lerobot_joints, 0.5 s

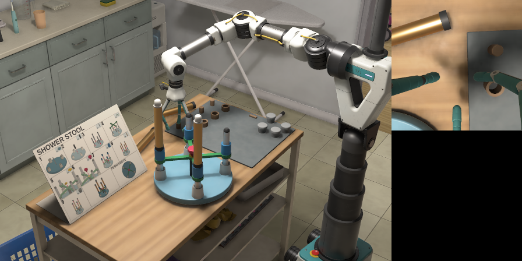R joints 63 94 -83 76 -83 71 4, 360 -670 78, 0 0 -100, -92 38 0, 64, tips 0 -39 200, 33 19 200, -33 19 200. Torso joints 418. Base. Camera 1709 920 1383, -57 -62 -54, -74 68 0
{"j1.pos": 63.5, "j2.pos": 94.0, "j3.pos": -83.4, "j4.pos": 76.3, "j5.pos": -83.3, "j6.pos": 70.6, "j7.pos": 3.7, "grip.pos": 37, "thumb_x.pos": 0.0, "thumb_y.pos": -38.9, "thumb_z.pos": 199.6, "index_x.pos": 33.2, "index_y.pos": 19.5, "index_z.pos": 199.8, "middle_x.pos": -33.2, "middle_y.pos": 19.4, "middle_z.pos": 199.9, "t1.pos": 418.2, "forward.pos": 0.0, "left.pos": 0.0, "turn_left.pos": 0.0}

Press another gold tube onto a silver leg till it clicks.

{"j1.pos": 62.4, "j2.pos": 96.5, "j3.pos": -83.1, "j4.pos": 74.0, "j5.pos": -83.7, "j6.pos": 70.1, "j7.pos": -19.8, "grip.pos": 40, "thumb_x.pos": 0.0, "thumb_y.pos": -41.5, "thumb_z.pos": 199.6, "index_x.pos": 36.0, "index_y.pos": 20.2, "index_z.pos": 200.0, "middle_x.pos": -35.8, "middle_y.pos": 20.9, "middle_z.pos": 200.0, "t1.pos": 418.2, "forward.pos": 0.1, "left.pos": 0.0, "turn_left.pos": 0.0}
